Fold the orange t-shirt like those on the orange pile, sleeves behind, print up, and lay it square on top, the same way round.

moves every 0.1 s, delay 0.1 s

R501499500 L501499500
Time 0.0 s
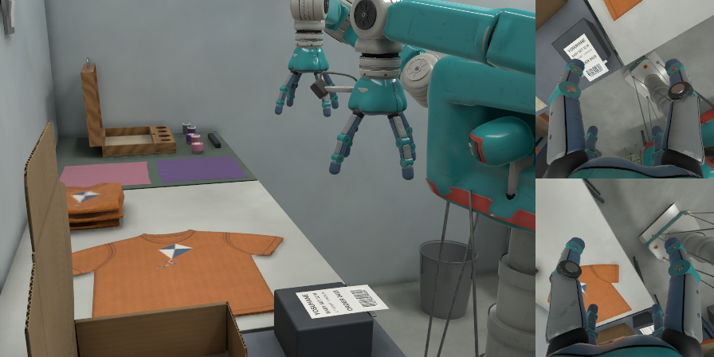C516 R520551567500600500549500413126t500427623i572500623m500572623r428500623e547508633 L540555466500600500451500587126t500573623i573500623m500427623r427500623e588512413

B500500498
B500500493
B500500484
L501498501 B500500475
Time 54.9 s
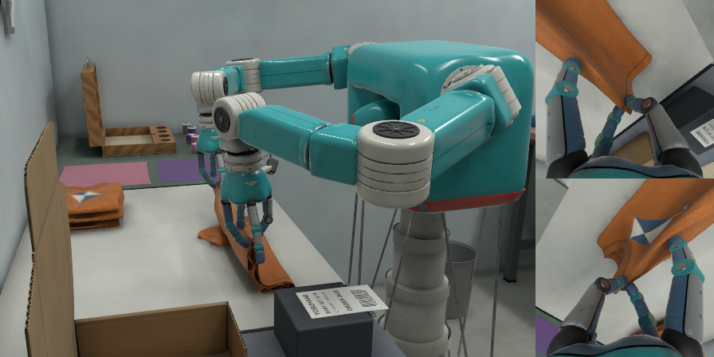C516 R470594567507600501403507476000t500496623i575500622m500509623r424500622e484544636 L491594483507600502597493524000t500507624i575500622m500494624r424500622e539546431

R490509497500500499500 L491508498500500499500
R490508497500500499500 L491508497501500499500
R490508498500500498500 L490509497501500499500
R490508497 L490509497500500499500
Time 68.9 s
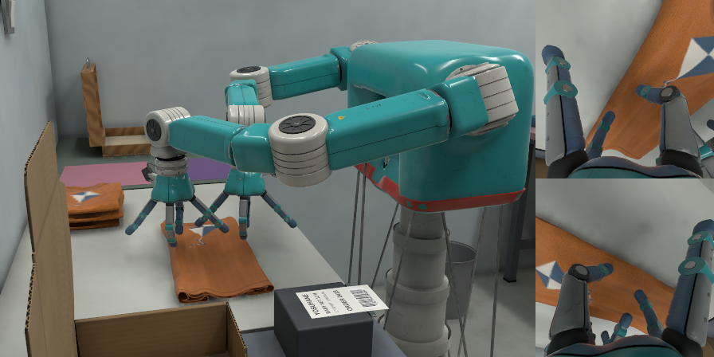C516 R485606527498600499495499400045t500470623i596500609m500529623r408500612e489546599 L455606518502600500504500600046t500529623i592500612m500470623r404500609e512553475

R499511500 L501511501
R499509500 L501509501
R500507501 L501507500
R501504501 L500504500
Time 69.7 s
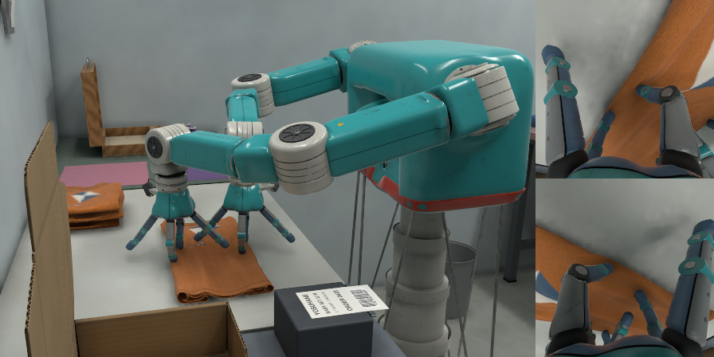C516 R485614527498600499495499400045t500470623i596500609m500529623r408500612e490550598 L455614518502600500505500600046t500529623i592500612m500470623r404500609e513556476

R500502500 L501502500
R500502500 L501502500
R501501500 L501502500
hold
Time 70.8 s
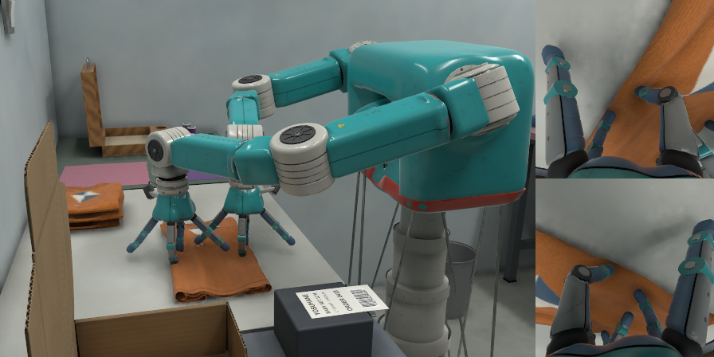C516 R485615527497600499495499400040t500474623i596500609m500527623r408500612e491551598 L455615518502600500505499600039t500526623i592500612m500473623r404500609e513557477

Rt500504500 Lt500495500m500505500
Rt500504500m500495500 Lt500495500m500505500
Rt500504500m500495500 Lt500495500m500505500
Rt500504500m500495500 Lt500495500m500505500
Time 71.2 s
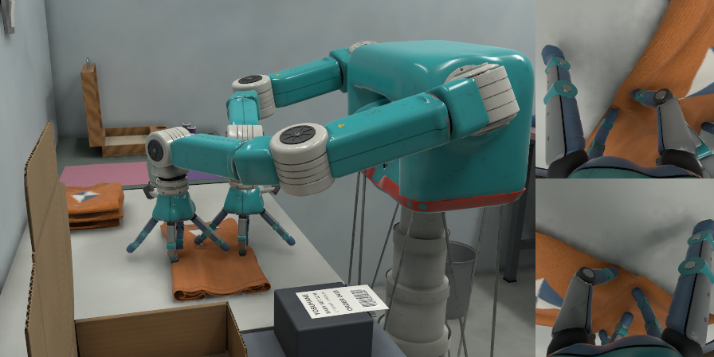C516 R485615527497600499495499400030t500479623i596500609m500523623r408500612e491551598 L455615518502600500505499600029t500520623i592500612m500478623r404500609e513557477

Rt500504500m500495500 Lt500495500m500505500
Rt500504500m500495500 Lt500495500m500505500
Rt500504500m500495500 Lt500495500m500505500
Rt500504501m500495500 Lt500495500m500505500
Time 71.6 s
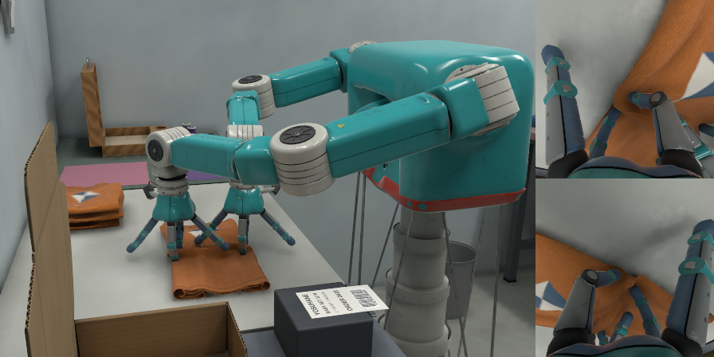C516 R485615527497600499495499400021t500484623i596500609m500518623r408500612e491551598 L455615518502600500505499600019t500515623i592500612m500483623r404500609e513557477

Rt500504501m500494500 Lt500495500m500505500
Rt500505500m500494500 Lt500495500m500505500
Rt500506499m500494499 Lt500495500m500506500
Rt500506499m500493499 Lt500494499m500506499
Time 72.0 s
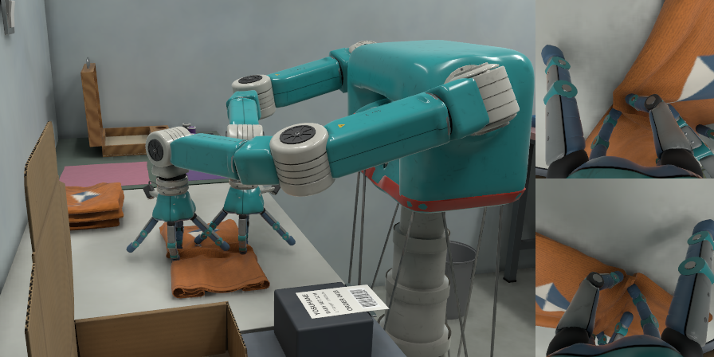C516 R485615527497600499495499400013t500488624i596500609m500514624r408500612e491551598 L455615518502600500505499600011t500511623i592500612m500486624r404500609e513557477

Rt500506500m500492499 Lt500498499m500503499
Rt500505500 Lt500487492i503500497m500519489r501500501
Rt500502499m500494498 Lt500477484i501500500m500532476r504500503
Rt500514492i499500501m500478487r498500498 Lt500471477i498500502m500539465r506500505
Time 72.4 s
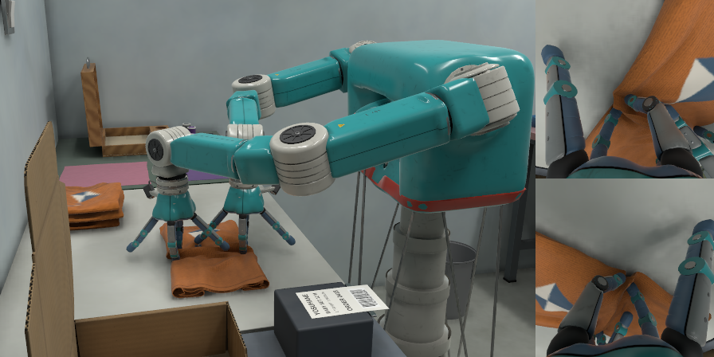C516 R485615526497600499495499400006t500492625i596500609m500512625r408500612e491551598 L455615518502600500505500600007t500508624i592500612m500488624r404500609e513557477

R500502501t500524483i496500503m500465473r501500500 Li496500503
Rt500530476i494500505m500459461r503500502 Li495500504r505500504
Rm500460462r504500503 Li495500504r505500504
Ri495500504r503500502 Li496500503r506500504
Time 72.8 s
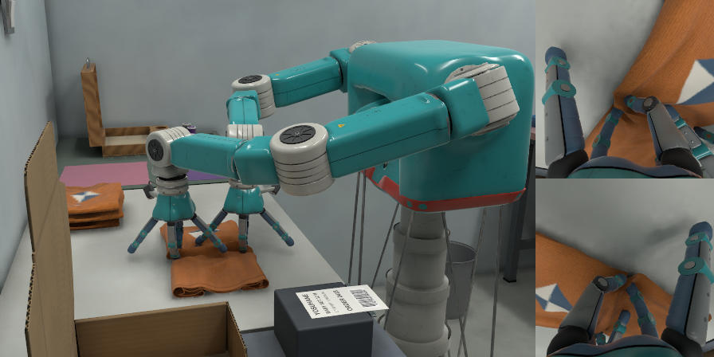C516 R485615527497600499495499400002t500494624i593500611m500509624r411500615e491551598 L455615518502600500505499600004t500507623i589500615m500490623r410500614e513557477

Rt500528477i495500504m500461463
Ri494500504
Ri494500504r499500499 Lr504500502
Ri496500502 Lr505500503
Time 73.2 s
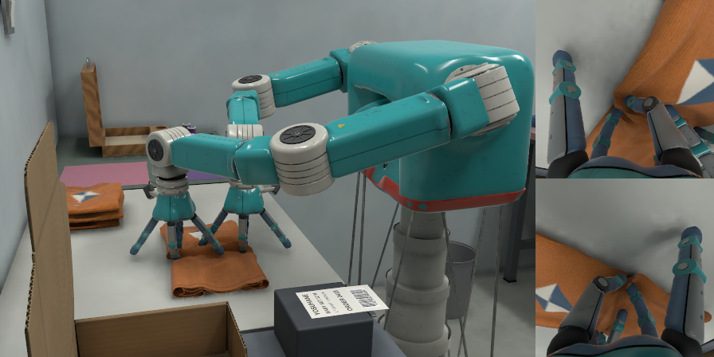C516 R485615527497600499495499400002t500494623i587500616m500509624r417500619e491551598 L455615518502600500504499600004t500507623i585500617m500490623r416500618e513557477

Ri496500502
Ri496500502r497500498 Lr504500502
Ri495500503
Ri495500502
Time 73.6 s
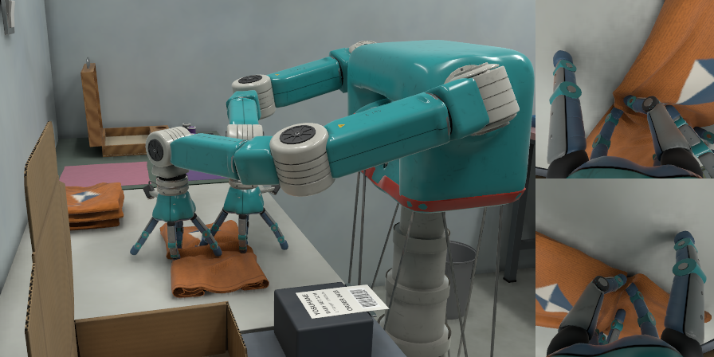C516 R485615527497600499495499400002t500494623i582500619m500509624r419500620e491551598 L455615518502600500504499600004t500507623i585500618m500490623r420500620e513557477

Ri496500502 Lr502500501
Lr502500501
Ri498500501
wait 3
Lr501500500
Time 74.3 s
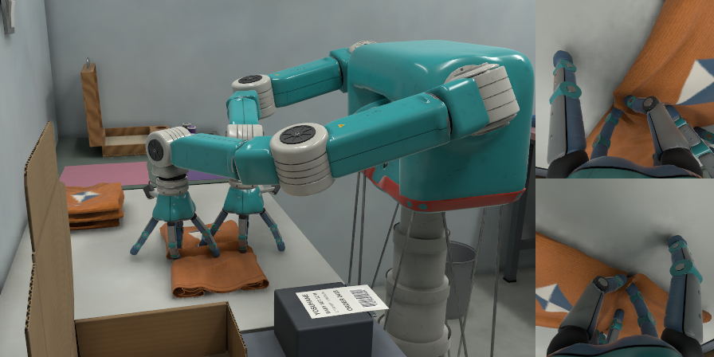C516 R485615527497600499495499400002t500494623i576500622m500509624r418500619e491551598 L455615518502600500504499600004t500507623i585500618m500490623r425500622e513557477

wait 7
R501499500 L500499500
R501496500 L500496500
R500493500 L501493499m500537467
R500490501 L501490499
R501489501 L501489500
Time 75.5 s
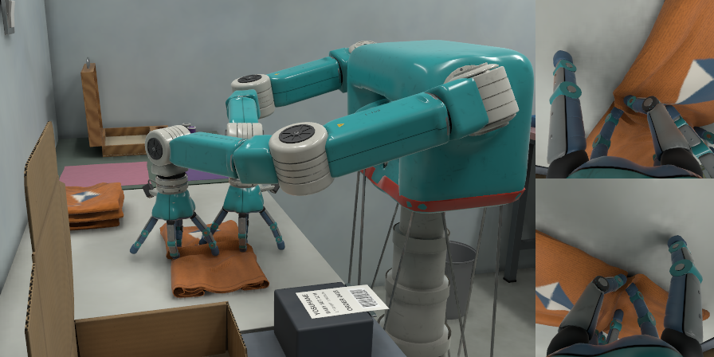C516 R485614527498600499495499400001t500494623i576500622m500509624r418500619e490550598 L455614518502600500504500600004t500507623i585500618m500490623r425500622e513556476

R501489500e498491499 L500488501
R501488500 L500487501
R501487500 L501487500
R501486500 L501486500
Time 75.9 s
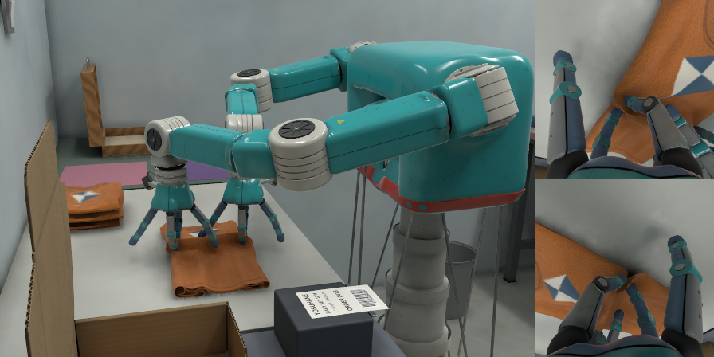C516 R485610527498600499495499400001t500494623i576500622m500509624r418500619e490547599 L454609518502600500504500600004t500507623i585500618m500490623r425500622e512554476

R501486500 L501486500
R501485501 L501485500
R501485501 L501485500
R501485500 L501485500
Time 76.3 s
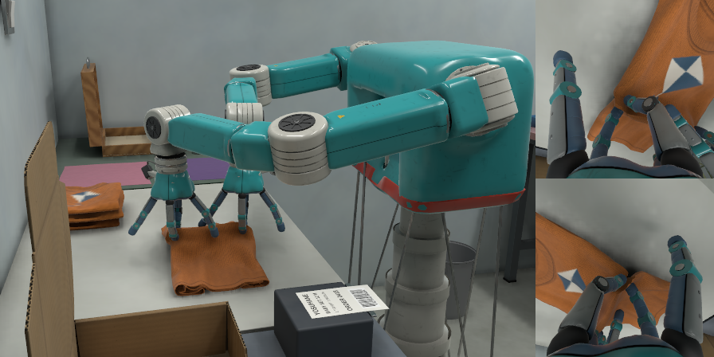C516 R485604527498600499495499400001t500494623i576500622m500509624r417500619e489544599 L455604518502600500505500600004t500507623i585500618m500490623r425500622e512552475

R501485500 L500484501
R501484500 L500484501
R501484500 L501484500
R501485500 L501485500
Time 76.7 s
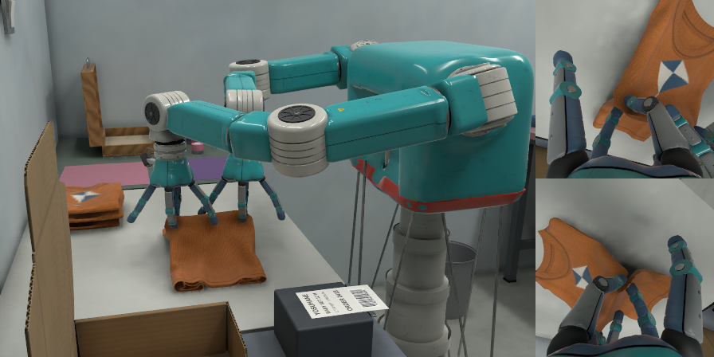C516 R485597527498600499495499400001t500494623i576500622m500509624r417500619e488541599 L454598518502600500504500600004t500507623i585500618m500490623r425500622e511548475

R501485500501500500500 L501485501
R500485501 L501485500
R501486500 L501486500
R501487500 L500486500
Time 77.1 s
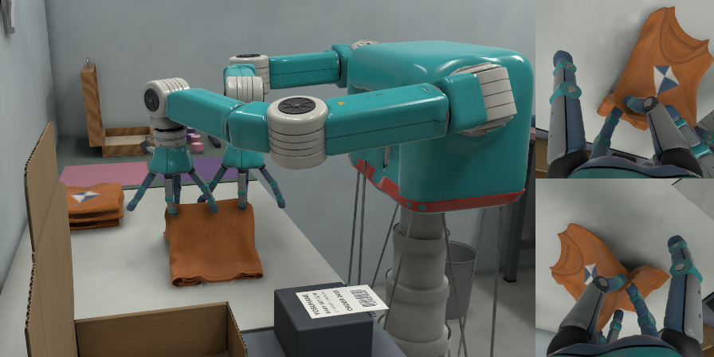C516 R485591527498600500495499400001t500494623i576500622m500509624r417500619e488538599 L455592518502600500505500600004t500507623i585500618m500490623r425500622e511545474

R501487500 L500486500
R500487500 L501487500e500498501
R501488500 L501488500
R501490501 L501490500
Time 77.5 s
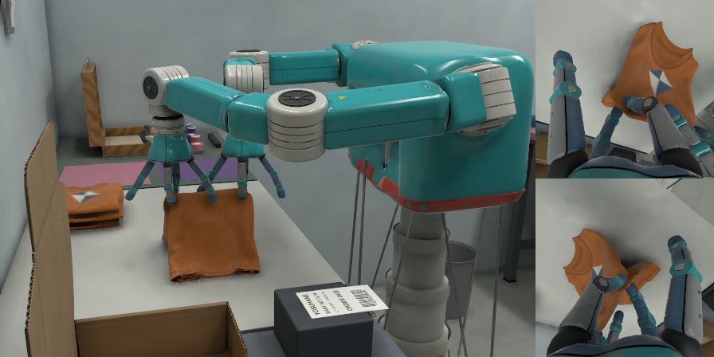C516 R485586527498600500495499400001t500494623i576500622m500509624r417500619e488535599 L454586518502600500505500600003t500507623i585500618m500490623r425500622e510543475

R501491501 L501490500
R501491500 L501491500
R501492500 L501492500
R501494500 L501494500
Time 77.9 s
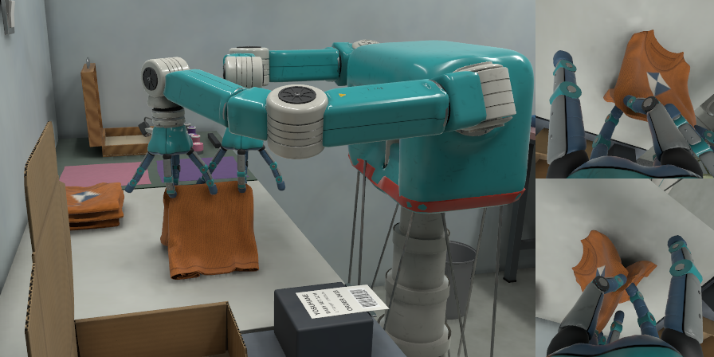C516 R485582527498600500495499400001t500494623i576500622m500509624r417500619e488533599 L454582518502600500505500600003t500507623i585500618m500490623r425500622e510541475

hold
hold
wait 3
R501500501
hold
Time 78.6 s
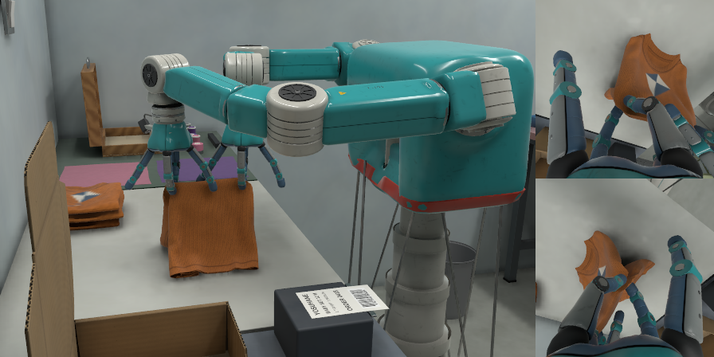C516 R485581527498600500495499400001t500494623i576500622m500509624r417500619e488532599 L454581518502600500505500600003t500507623i585500618m500490623r425500622e510540475

hold
R501498500
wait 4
R501494500 L501494501
R501490500 L501489501
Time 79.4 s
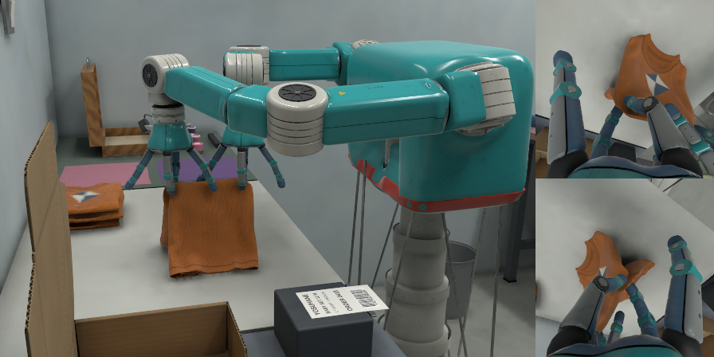C516 R485582527498600500495499400001t500494623i576500622m500509624r417500619e488532599 L454581518502600500505500600003t500507623i585500618m500490623r425500622e510540475

R501486500 L501486500501500500500
R501485500 L500484500e500486499
R501483500 L500482500e499482500
R501481501 L501481500
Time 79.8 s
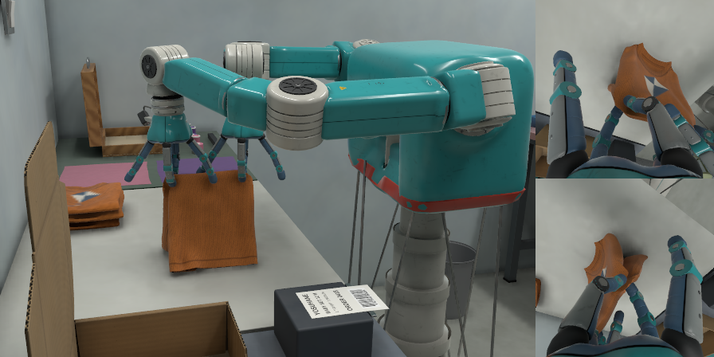C516 R485577527498600500495499400001t500494623i576500622m500509624r417500619e488530599 L454576518502600501505499600003t500507623i585500618m500490623r425500622e510537475

R500480501 L501480500
R500479500 L501477500e500482502
R501478500 L501477500e501479501
R501477500 L501477500e500481502
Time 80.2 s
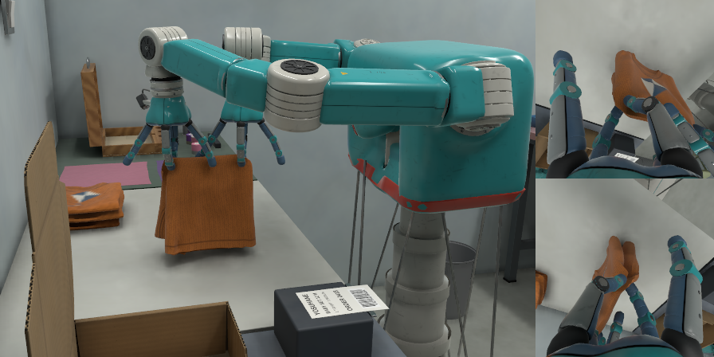C516 R485568527498600499495499400001t500494623i576500622m500509624r417500619e489525598 L454568518503600501505499600003t500507623i585500618m500490623r425500622e510530475

R501479501 L501479501e501483504
R501478501 L500478500e501484504
R501479500 L501479500e501486504
R501481500 L502480500e501486504
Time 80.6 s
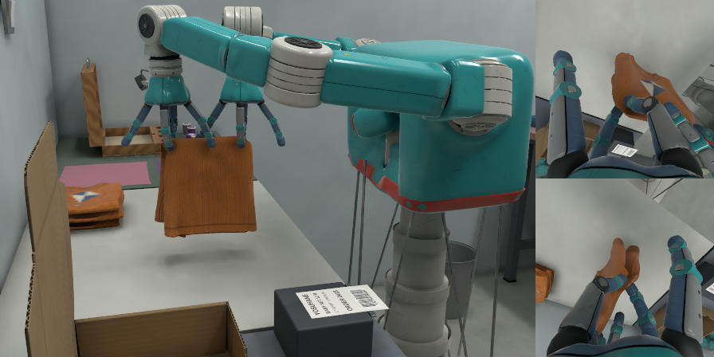C516 R485559527498600499495499400001t500494623i576500622m500509624r417500619e490520598 L454559518502600501505499600003t500507623i585500618m500490623r425500622e510522476

R501483500 L501482500e502486504
R501483500 L500483500e503485504
R501486500 L501485500e502489504
R501488500 L502488500e500494503
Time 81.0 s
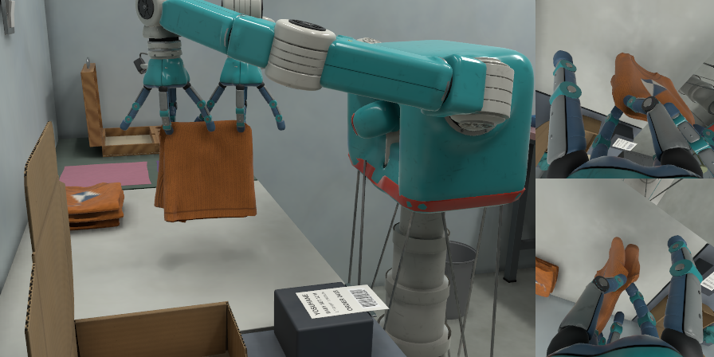C516 R485552527498600499495499400001t500494623i576500622m500509624r417500619e491516597 L454552518503600501505499600003t500507623i585500618m500490623r425500622e511515478

R501493500 L501493501e500499502
R501497500
hold
hold
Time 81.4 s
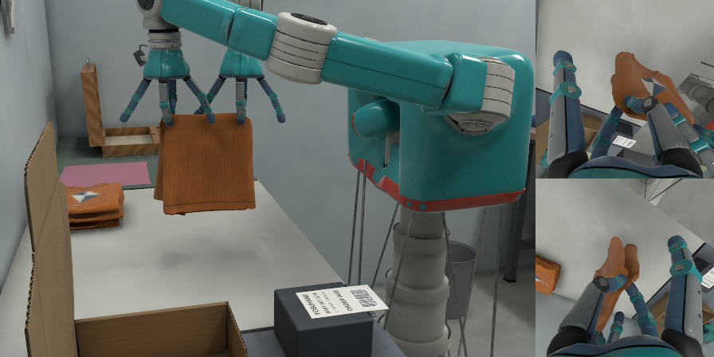C516 R485549527498600499495499400001t500494623i576500622m500509624r417500619e492514597 L454549518503600501505499600003t500507623i585500618m500490623r425500622e511514479

hold
hold
hold
hold
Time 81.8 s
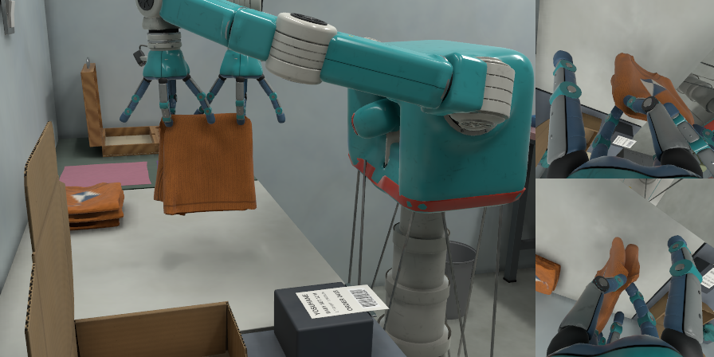C516 R485549527498600499495499400001t500494623i576500622m500509624r417500619e492514597 L454549518503600501505499600003t500507623i585500618m500490623r425500622e511514479

hold
hold
hold
hold
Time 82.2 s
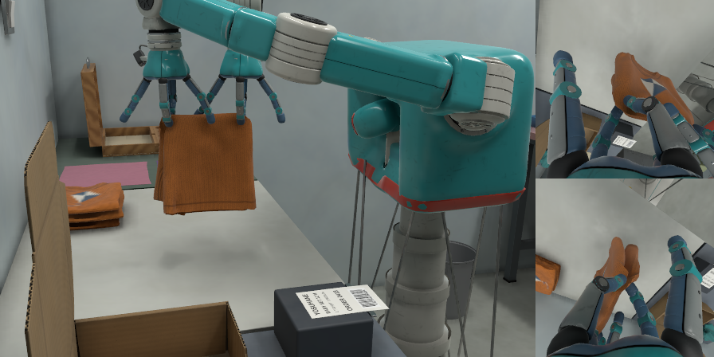C516 R485549527498600499495499400001t500494623i576500622m500509624r417500619e492514597 L454549518503600501505499600003t500507623i585500618m500490623r425500622e511514479

hold
B500500498
B500500491
B500500480
B500500470
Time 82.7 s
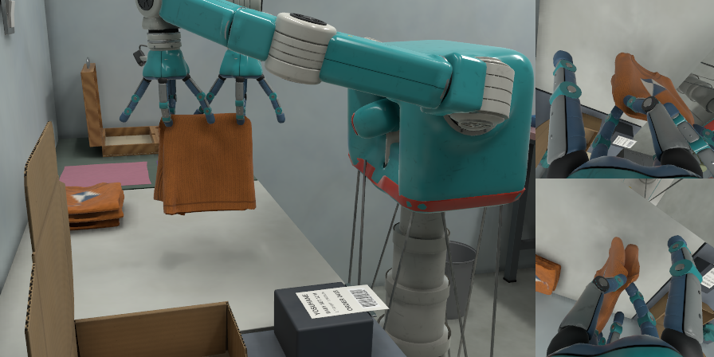C516 R485549527498600499495499400001t500494623i576500622m500509624r417500619e492514597 L454549519503600501505499600003t500507623i585500618m500490623r425500622e511514480

R501498502 L502498502 B500498461
B500497454
B500495447
L499499501 B500494440
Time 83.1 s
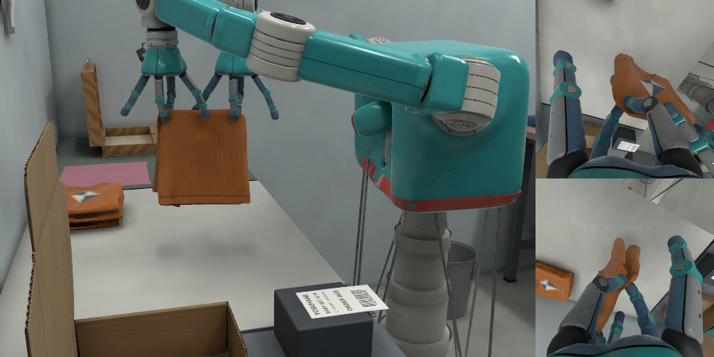C516 R482549538498600500483499401001t500494623i576500622m500509624r417500619e497514606 L451549533502600500517499599003t500507623i585500618m500490623r425500622e502514487

B501491435
R501499501 B501489431
B500486429
B501484426
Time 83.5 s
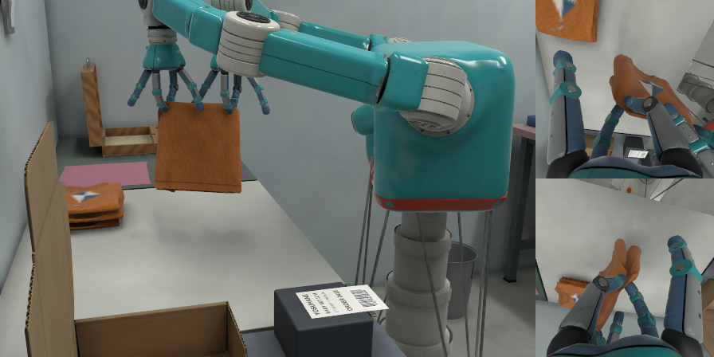C516 R479549557498600500464499407001t500494623i576500622m500509624r417500619e507514621 L447549559503600500536499593003t500507623i585500618m500490623r425500622e489514503

L502498500t500473478 B502481422
R500499502500501500500 B503478424
Lm500537466 B504475426
B504472434
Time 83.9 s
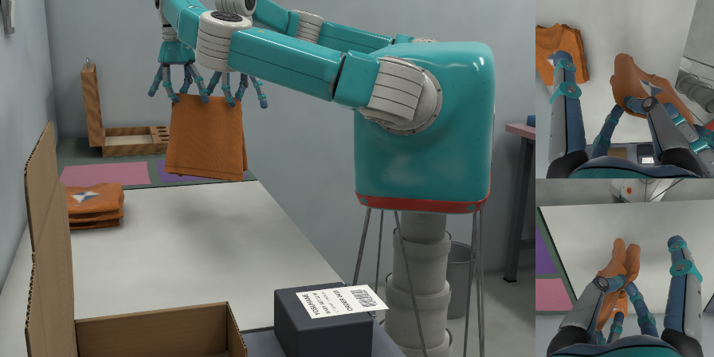C516 R480549580498600500442499418001t500494623i576500622m500509624r417500619e523514636 L450549590503600499558499582003t500506623i585500618m500490623r425500622e477514526

B503469443
B503466445
R500498499 B503464448
B502461459
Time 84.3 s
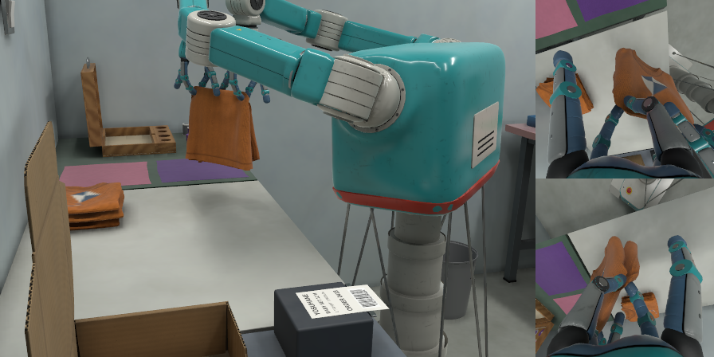C516 R486549601498600501425499434001t500494623i576500622m500509624r417500619e540514646 L458549617502600499574499567003t500506623i585500618m500490623r425500622e470514550

B502459467
B501457471
B501455485
L499499498 B500454489
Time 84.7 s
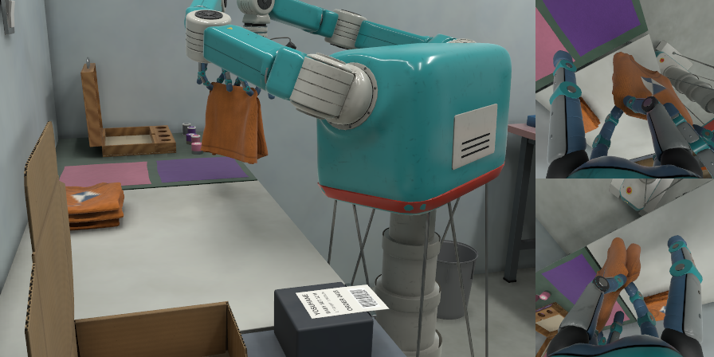C516 R490549615498600501416499445001t500494623i576500622m500508624r417500619e551514651 L466549635502600498583499555003t500506623i585500618m500490623r425500622e468514566

R501498497 B499453496
L501497498
hold
hold
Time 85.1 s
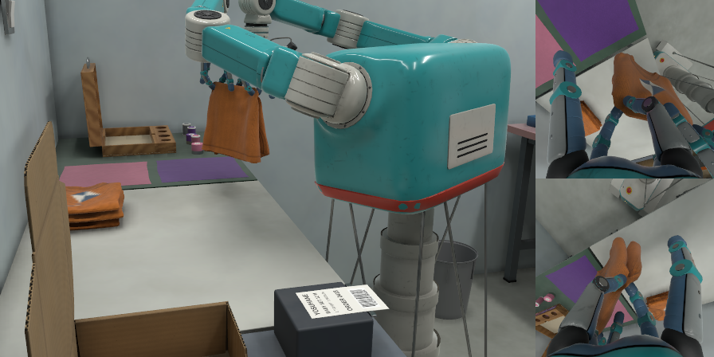C516 R491549617498600501415499447001t500494623i576500622m500508624r417500619e552514652 L467549638502600498585499553003t500506623i585500618m500490623r425500622e467514568

hold
hold
B500500500
hold
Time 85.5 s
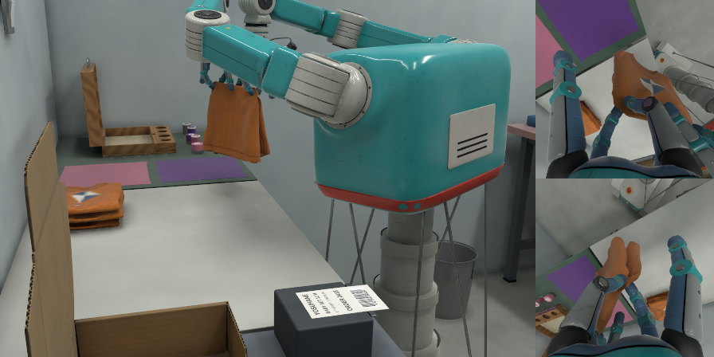C516 R491549617498600501415499447001t500494623i576500622m500508624r417500619e552514652 L467549638502600498585499553003t500506623i585500618m500490623r425500622e467514568

hold
hold
B503500497
B516500498
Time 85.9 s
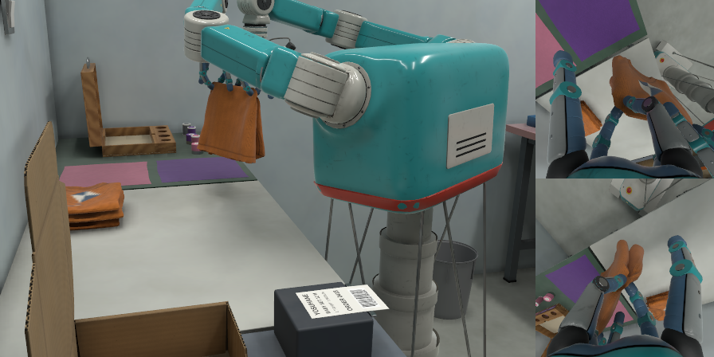C516 R490549618499600501415499447001t500494623i576500622m500508624r417500619e552514652 L466549638502600498584499554003t500506623i585500618m500490623r425500622e467514568

B532500502
B542501509
B545501510
B541502510
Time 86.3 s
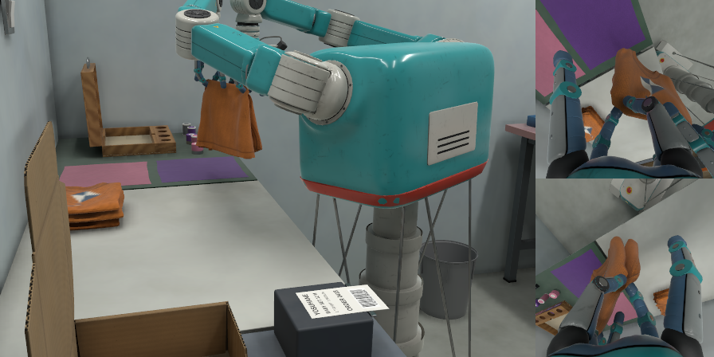C516 R483549629498600501414499449001t500494623i576500622m500508624r417500619e545514661 L459549649502600498586499552003t500506623i585500618m500490623r425500622e458514580

B531502510
B516502508
B505502511
B501503517
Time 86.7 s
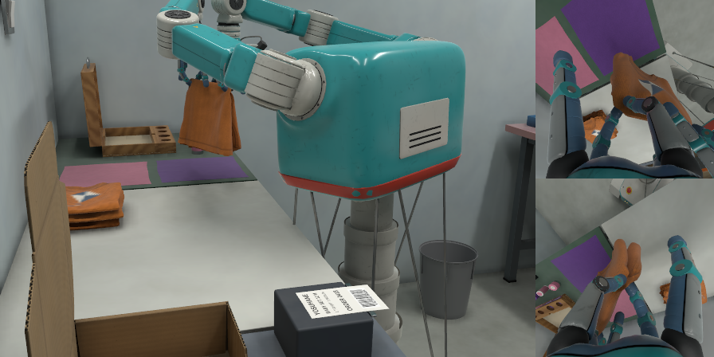C516 R473549637499600501415499448001t500494623i576500622m500508624r417500619e534514670 L449549657502600498585499553003t500506623i585500618m500490623r425500622e449514587

B500503529
R498500500 L498500500 B500504542
B500505553
L500498498 B499507560
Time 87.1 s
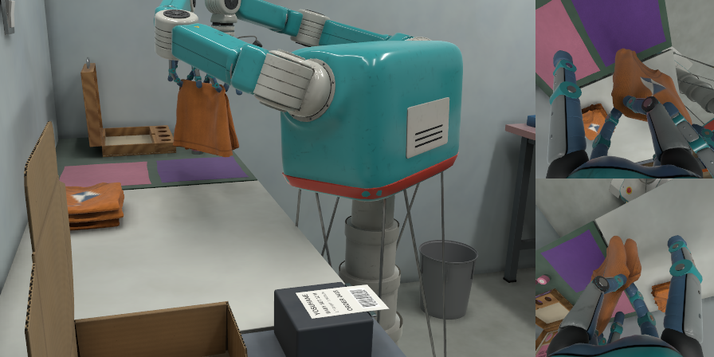C516 R468549629498600501420499440001t500494623i576500622m500508624r417500619e526514669 L442549647502600498580499560003t500506623i585500618m500490623r425500622e449514578

B499510565
L500499499 B500512570
R500499499 B501515572
B501518568
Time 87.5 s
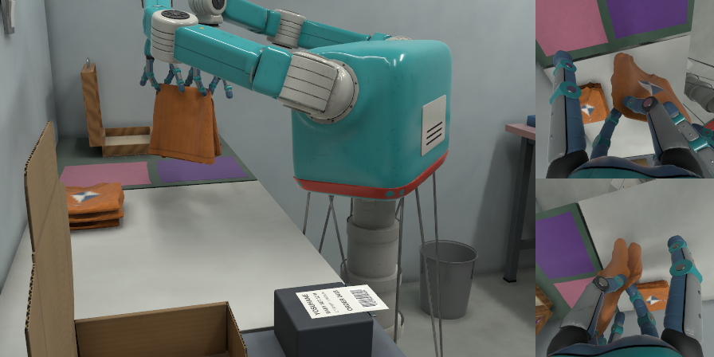C516 R460549612498600501433499425001t500494623i576500622m500508624r417500619e509514662 L431549624502600499566499575003t500506623i585500618m500490623r425500622e451514558

B500521559
B500523553
R501498500 B500526548
B500528537
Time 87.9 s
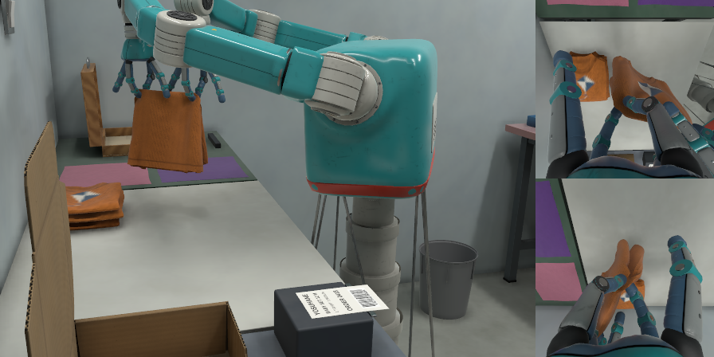C516 R455549593498600500450499413001t500494623i576500622m500508624r417500619e492514652 L424549600502600499550499587003t500506623i585500618m500490623r425500622e457514539

B500530525
B499531512
L502498501
R502498501
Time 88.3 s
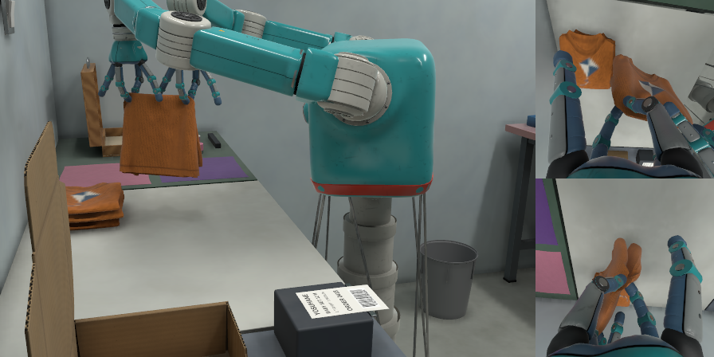C516 R453549585498600500458499409001t500494623i576500622m500508624r417500619e485514647 L421549589503600500542499591003t500506623i585500618m500490623r425500622e460514531

hold
hold
hold
hold
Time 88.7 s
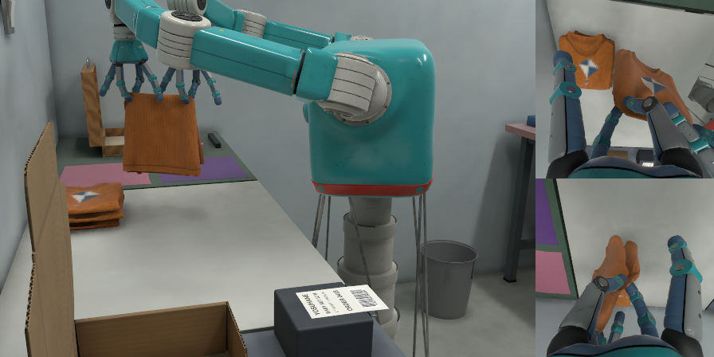C516 R453549586498600500458499409001t500494623i576500622m500508624r417500619e485514648 L421549589503600500542499591003t500506623i585500618m500490623r425500622e460514531

hold
hold
B500500500
hold
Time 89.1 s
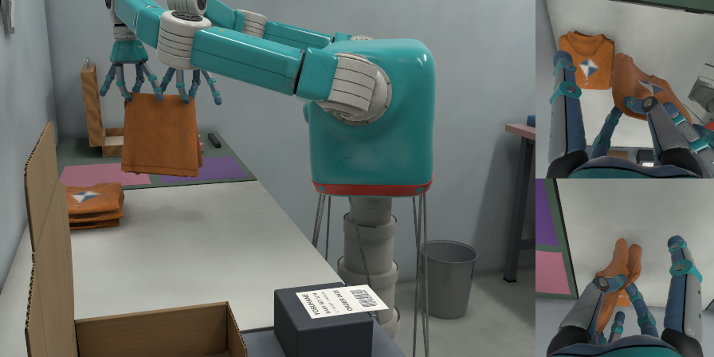C516 R453549586498600500457499409001t500494623i576500622m500508624r417500619e485514648 L421549589503600500542499591003t500506623i585500618m500490623r425500622e460514532

hold
R502498497 L503498497
L503497497
hold
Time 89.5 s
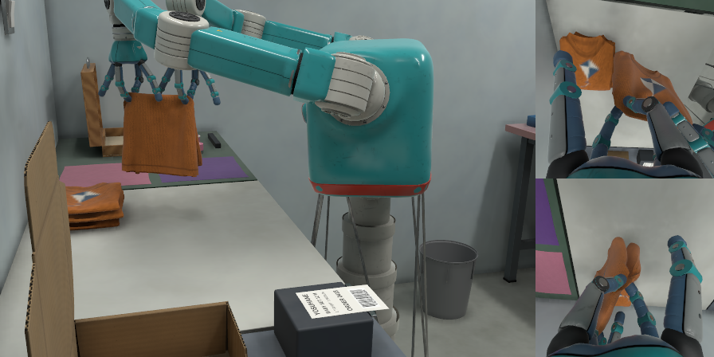C516 R453549586498600500457499410001t500494623i576500622m500508624r417500619e485514648 L421549589503600500542499591003t500506623i585500618m500490623r425500622e459514531

R500499501
L501499501
R502498501 L502498501
L501498502
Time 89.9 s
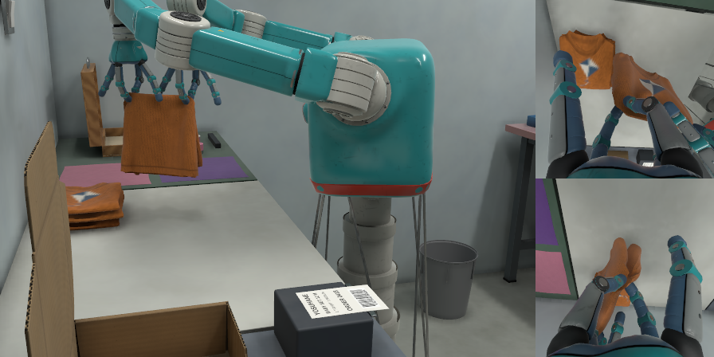C516 R453549585498600500458499409001t500494623i576500622m500508624r417500619e485514648 L421549589503600500542499591003t500506623i585500618m500490623r425500622e460514531

R500499501
hold
L502498499
hold
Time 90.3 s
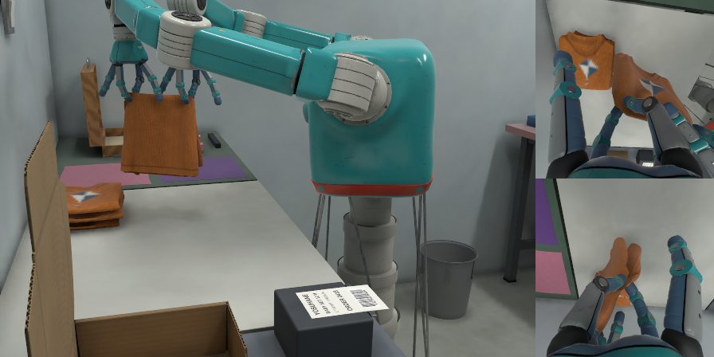C516 R453549586498600500458499409001t500494623i576500622m500508624r417500619e485514648 L421549589503600500542499591003t500506623i585500618m500490623r425500622e460514532

hold
hold
hold
hold
